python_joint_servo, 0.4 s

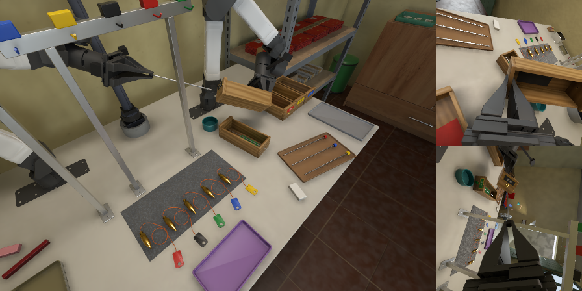R joints 101 -22 128 12 144 99, 99 77 1022, 69 67 -29, 2 38 93, 10. L joints -61 4 130 74 36 80, 293 386 903, 58 -63 -51, -54 -77 34, 7. Camera 650 -97 1301, -54 41 -74, 62 78 -2
right.servo_j([1.767, -0.376, 2.241, 0.209, 2.507, 1.723])
right.gripper.move(0.010)
left.servo_j([-1.073, 0.076, 2.263, 1.292, 0.622, 1.396])
left.gripper.move(0.007)

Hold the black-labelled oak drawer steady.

right.gripper.move(0.006)
left.servo_j([-1.078, 0.023, 2.302, 1.316, 0.622, 1.382])
left.gripper.move(0.000)
